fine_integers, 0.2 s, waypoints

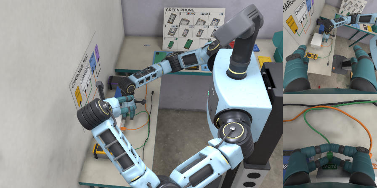R 496 -157 45, 0 0 -100, 0 100 0, 0, tips 19 -5 107, 19 5 107, -19 11 109, -19 -11 109. L 476 132 427, -3 -75 -66, -96 -15 22, 112, tips 19 66 131, 19 -66 131, -19 -66 131, -19 66 131. Base. Camera 277 731 1077, 12 -71 -69, -99 -12 -5
49602,-15742,4464,-23,31391,-24,0,1857,-530,10653,1857,456,10679,-1857,1071,10867,-1857,-1118,10885,47606,13241,42669,18761,-14500,6253,11170,1859,6608,13105,1857,-6615,13101,-1857,-6615,13101,-1857,6610,13103,0,0,0

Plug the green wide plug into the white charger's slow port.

49368,-15751,4409,-38,31413,-30,1544,1857,-1746,10849,1857,1717,10870,-1857,1774,10861,-1857,-1767,10881,47550,13233,42691,18769,-14509,6249,11170,1859,6612,13103,1857,-6616,13100,-1857,-6616,13100,-1857,6616,13100,9,0,2
